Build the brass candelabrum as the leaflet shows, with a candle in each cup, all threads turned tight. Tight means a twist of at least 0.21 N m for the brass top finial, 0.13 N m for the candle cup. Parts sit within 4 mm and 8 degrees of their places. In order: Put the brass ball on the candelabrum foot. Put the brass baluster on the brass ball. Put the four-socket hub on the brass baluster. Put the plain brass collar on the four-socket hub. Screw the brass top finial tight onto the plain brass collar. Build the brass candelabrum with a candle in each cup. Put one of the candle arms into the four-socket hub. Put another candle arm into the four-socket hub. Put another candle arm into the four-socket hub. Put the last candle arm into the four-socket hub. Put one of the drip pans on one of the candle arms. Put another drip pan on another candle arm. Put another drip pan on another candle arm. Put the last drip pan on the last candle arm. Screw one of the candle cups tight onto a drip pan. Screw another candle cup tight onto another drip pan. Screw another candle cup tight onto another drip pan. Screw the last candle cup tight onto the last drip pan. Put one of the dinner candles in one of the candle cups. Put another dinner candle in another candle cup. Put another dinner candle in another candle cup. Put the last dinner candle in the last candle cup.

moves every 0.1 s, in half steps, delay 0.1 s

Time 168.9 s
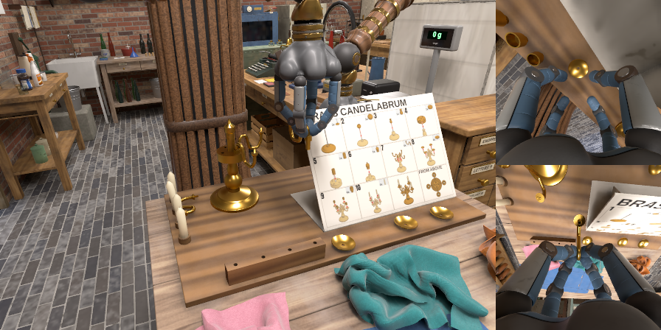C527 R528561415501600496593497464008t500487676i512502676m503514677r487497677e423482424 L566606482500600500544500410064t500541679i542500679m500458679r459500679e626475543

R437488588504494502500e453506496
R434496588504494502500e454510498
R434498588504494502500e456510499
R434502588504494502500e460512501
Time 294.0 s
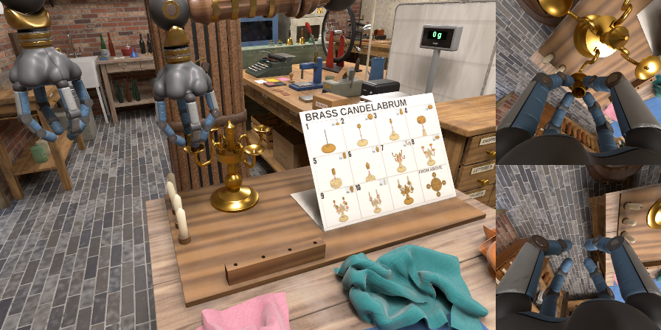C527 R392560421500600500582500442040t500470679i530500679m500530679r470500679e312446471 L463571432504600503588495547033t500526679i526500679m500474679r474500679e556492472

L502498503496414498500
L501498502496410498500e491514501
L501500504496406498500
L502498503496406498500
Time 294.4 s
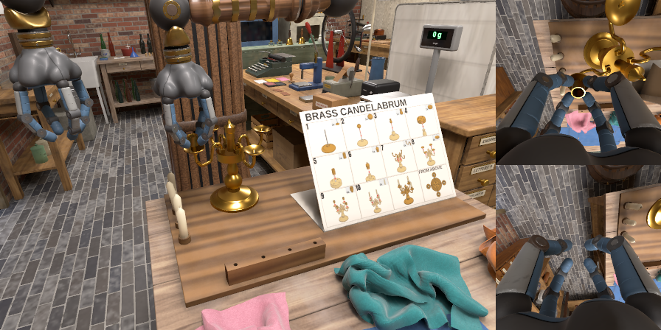C527 R393560421500600500582500442040t500470679i530500679m500530679r470500679e312446472 L463572432504600503539496592033t500526679i526500679m500474679r474500679e556495473

L502498503496406498500e491528509
L502498503496404498500
L500498503496402498500e489530508
L500500503495400496500
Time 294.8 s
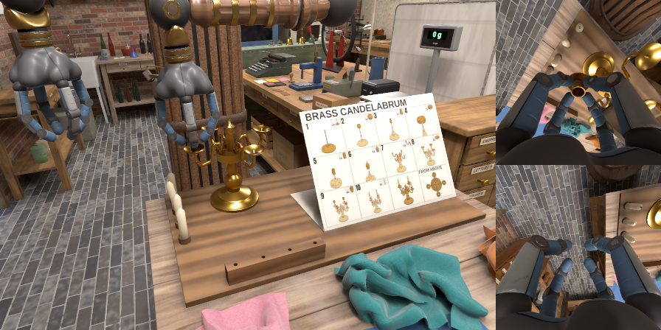C527 R392560421500600500582500442040t500470679i530500679m500530679r470500679e312446472 L463571432504600503467499594033t500526679i526500679m500474679r474500679e555502475

L502498503495400496500e485532510
L501498504496402498500
L501500504496402498500e485532513
L502500503496410498500
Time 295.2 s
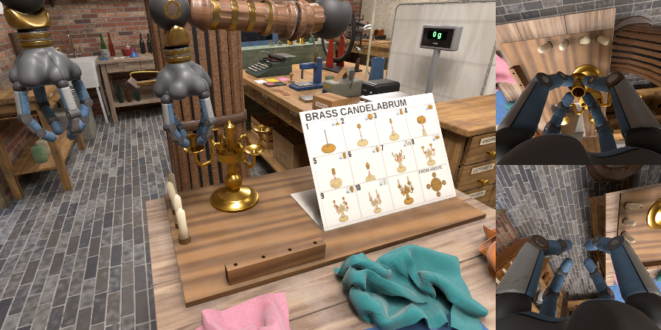C527 R392560421500600500582500442040t500470679i530500679m500530679r470500679e312446472 L463571432504600503411502546033t500526679i526500679m500474679r474500679e553510478

L501498502496446498500
hold
hold
Lt500498500i499500500m500501500
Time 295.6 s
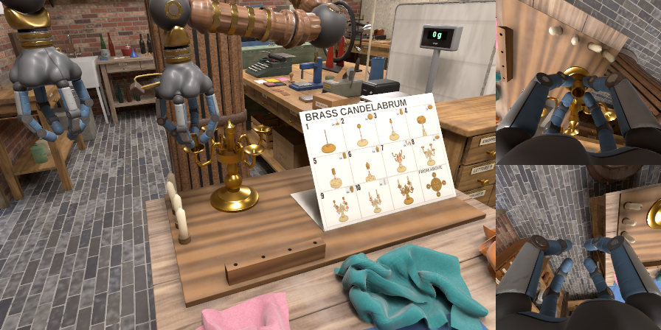C527 R393560421500600500582500442040t500470679i530500679m500530679r470500679e312446471 L463571432504600503400504504033t500526679i526500679m500474679r474500679e551514480

Lt500494500i494500500m500506500r505500500
hold
Lt500494499i494500499m500506499r505500500
Lt500499499i498500499m500502499r505500500
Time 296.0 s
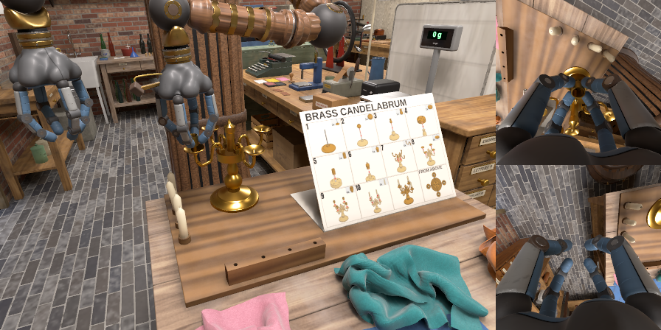C527 R392560421500600500582500442040t500470679i530500679m500530679r470500679e312446471 L463571432504600502400504505025t500522680i522500680m500477680r477500679e551514480

Lt500495498i494500497m500506497r505500498
Lt500492496i488500494m500512494r510500494
Lt500489494i485500492m500515492r513500492
Lt500492496i488500494m500512494r510500494
L502498503501526502500
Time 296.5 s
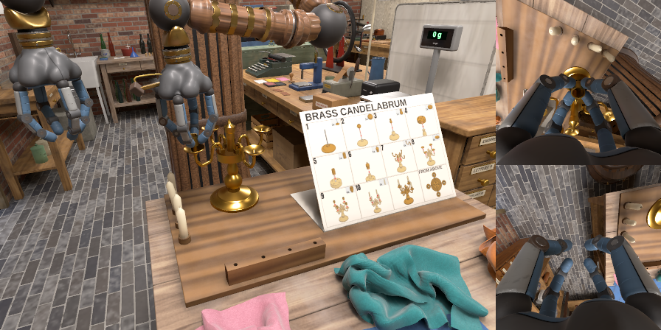C527 R392560421500600500582500442040t500470679i530500679m500530679r470500679e312446471 L463572432504600502400504505022t500520679i521500679m500479679r479500679e551514480

L502498503504568502500e506470484
L502498503504594502500t500492496
L502498503504598502500t500491495i487500493m501513493r512500494e509460481
L502498503504596502500t500490495i485500493m501515493r514500493
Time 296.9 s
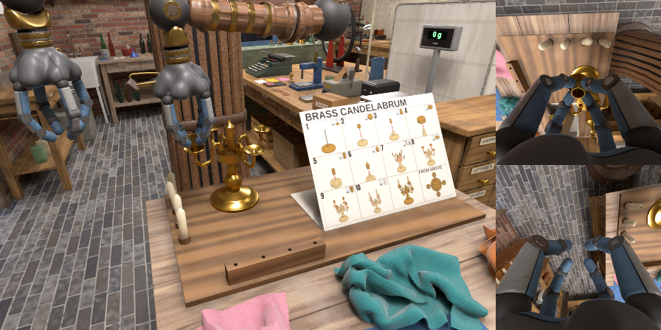C527 R392560421500600500582500442040t500470679i530500679m500530679r470500679e312446472 L463572432504600503416502555022t500520679i521500679m500479679r479500678e553510478

L502498503504596502500t500489495i485500492m501516492e504464485
L502496503505598504500
L502496503505598504500e502466486
L501498502504596502500r514500492
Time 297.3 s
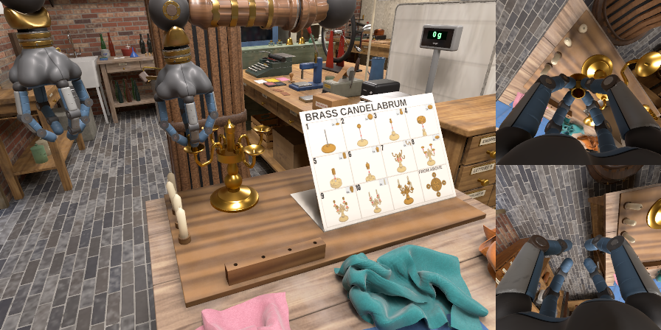C527 R392560421500600500582500442040t500470679i530500679m500530679r470500679e312446472 L463572432504600503475498597022t500520679i521500679m500479679r479500678e555502475

L501498502504596502500e498468487
L501498502504596502500
L501496502502596503500e499470488
L500498503502596503500
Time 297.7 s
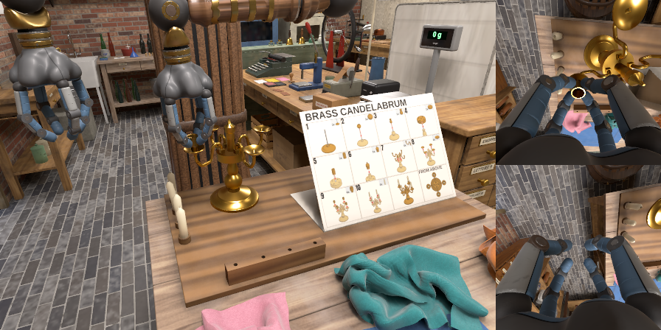C527 R393560421500600500582500442040t500470679i530500679m500530679r470500679e312446472 L463572432504600503547496588022t500520679i520501679m500479679r479500678e555495472

L501496504504598502500e498470490
L501496502504598502500
L501498502504596502500
L500498503504596502500e494476492
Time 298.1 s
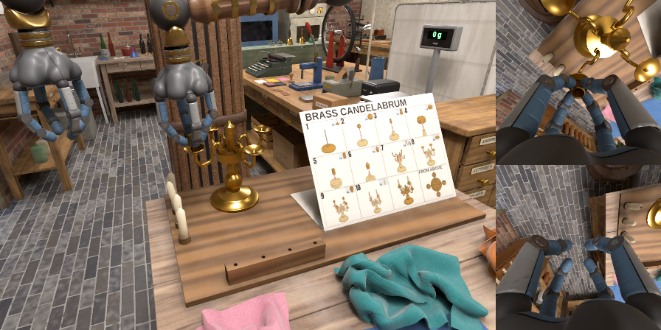C527 R393560421500600500582500442040t500470679i530500679m500530679r470500679e312446472 L463572432504600502594495533022t500520679i521501679m500479679r479500678e556489471

L501496504504596502500
L501496504504596502500e498478494
L501498502502596503500
L501498502502594503500t500489494i485499492m499515492r514501493e495480493
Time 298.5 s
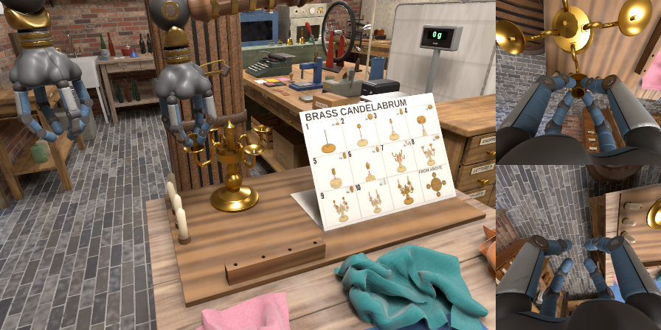C527 R393560421500600500582500442040t500470679i530500679m500530679r470500679e312446472 L463572432504600502592497461022t500520679i521501679m500479679r479500678e556484469

L502496503504592502500
L501498504504592502500
L500498503502592503500e494484495
L501496502502592503500
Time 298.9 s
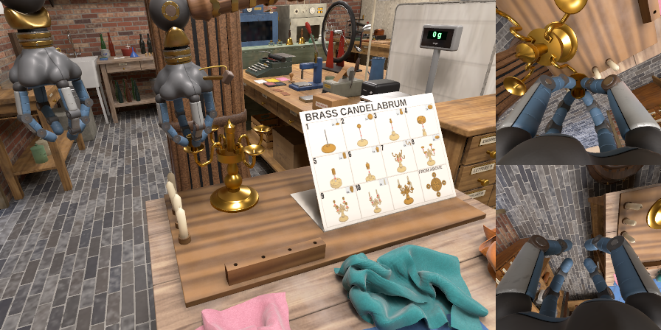C527 R392560421500600500582500442040t500470679i530500679m500530679r470500679e312446472 L463572432504600503545501411022t500520679i520500679m499479679r479500678e556481468

L502496503504594502500
L502498503504594502500e491486494
L501498502504592502500
L501498502502592503500e495486496
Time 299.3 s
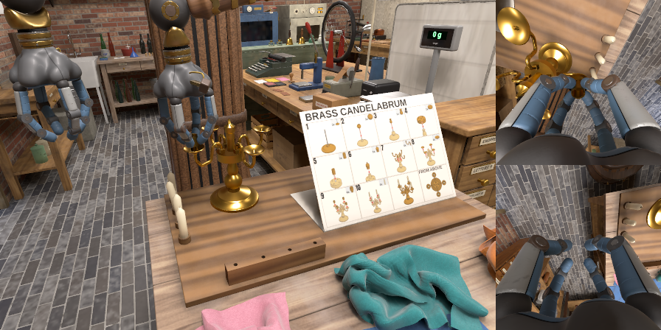C527 R392560421500600500582500442040t500470679i530500679m500530679r470500679e312446472 L463572432504600503475504403022t500520679i520500679m499479679r479500678e555477467

L502498503502592503500
L502496503504578502500
L502498503503542500500
hold
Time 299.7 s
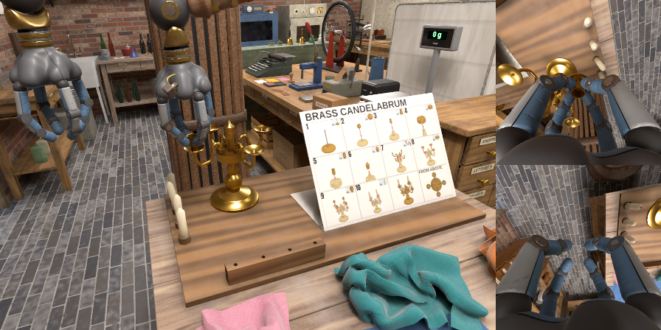C527 R392560421500600500582500442040t500470679i530500679m500530679r470500679e312446472 L463572432504600503424505435022t500520679i520500679m499479679r479500678e555474467

Lt500491495i487501494m501514493r512500494
Lt500492496i490501495m501511495r510500495
Lt500495498i494500497m501507497r506500497
Lt500499499i499499499m500501499r501500499
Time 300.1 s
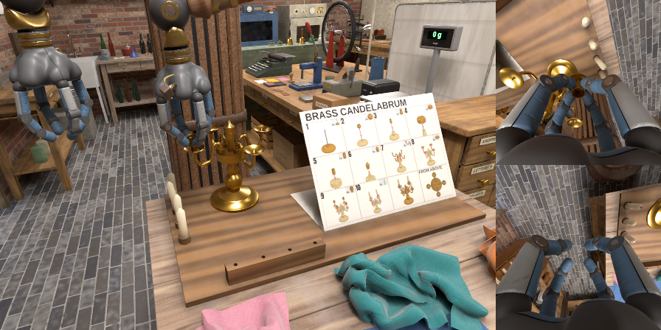C527 R392560421500600500582500442040t500470679i530500679m500530679r470500679e312446471 L463572432504600503423505436022t500520679i521501679m500479679r479500679e554474467

L502498503498498501500t500501500i500499500m499499500r499500500
L502498503498496501500i501499500m499498500r499500500
L502498503500492500500t500501500i502500500r498500500
L501498504500482500500t500502500m500497500r498500500e493498497
L501498504499462498500t500505499i504500499r496500499
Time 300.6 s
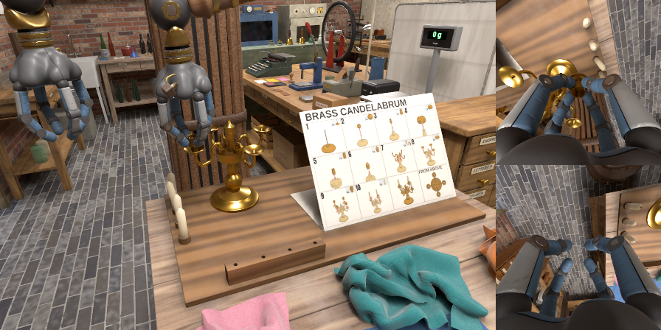C527 R393560421500600500582500442040t500470679i530500679m500530679r470500679e312446472 L463572432504600503426504433026t500522680i523500679m499477679r477500679e555474467

L502498503496434498500r497500500
L501498502496414498500t500503499r498500500e498514501
L501498504496408498500
L501498504496406498500t500499500e496514501
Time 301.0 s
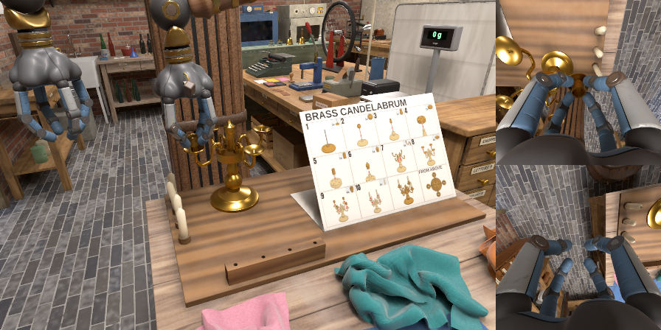C527 R392560421500600500582500442040t500470679i530500679m500530679r470500679e312446472 L463572432504600502463504407033t500527679i526500678m499474679r474500678e555476467

L502500503496406498500
L501498502496406498500e497516502
L500498503496406498500
L500498503496406498500e494520502
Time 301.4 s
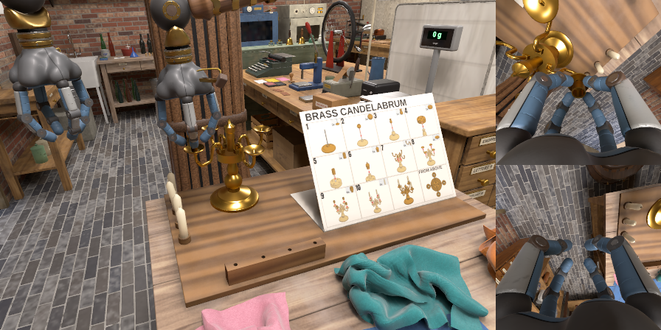C527 R392560421500600500582500442040t500470679i530500679m500530679r470500679e312446472 L463572432504600502533501406032t500526679i527500678m499474679r474500679e556479468

L502500503496404498500
L502498503496404498500e497518502
L501500504496406498500
L500498503496406498500e494516502
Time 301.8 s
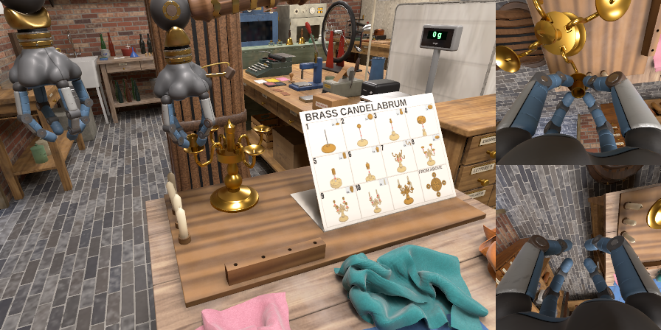C527 R392560421500600500582500442040t500470679i530500679m500530679r470500679e312446472 L463572432504600502588498452032t500526679i527500678m499474679r474500679e556483469

L501498504496406498500
L502498503496406498500
L502500503498406497500e493524505
L501498502496406498500
